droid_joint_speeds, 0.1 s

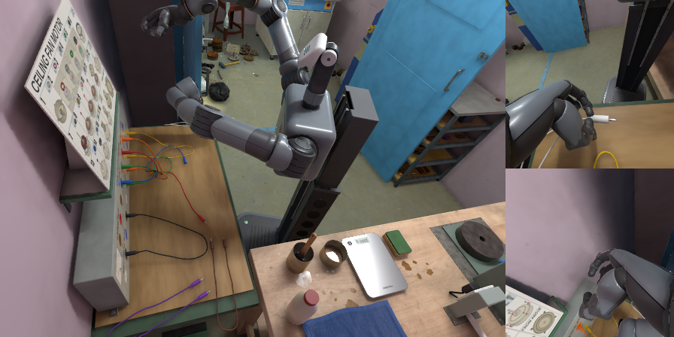R joints 132 74 -99 89 -83 61 -62, 629 -92 506, 49 66 -57, 67 -71 -24, 18, tips 17 23 107, 26 70 109, 6 44 75, -13 40 66. L joints 101 13 -104 61 -41 80 104, 423 -115 93, -1 43 -90, 71 64 30, 0, tips 17 -34 107, 24 -50 109, 6 -45 64, -14 -43 57. Torso joints 645. Base. Camera 258 825 951, -5 -67 -74, -98 -9 16

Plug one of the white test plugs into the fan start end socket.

[0.00, 0.00, 0.00, 0.00, 0.00, 0.00, 0.00, 0.81, 0.000, 0.000, 0.000, 0.000, 0.000, 0.000, 0.000, 0.000, 0.000, 0.000, 0.000, 0.000, 0.40, 0.55, -0.02, 1.26, -0.51, -0.16, 0.05, 1.00, 0.000, -0.011, -0.010, -0.010, 0.010, -0.010, 0.000, 0.000, 0.000, 0.000, 0.000, 0.000, -0.001, 0.000, 0.000, 0.00]
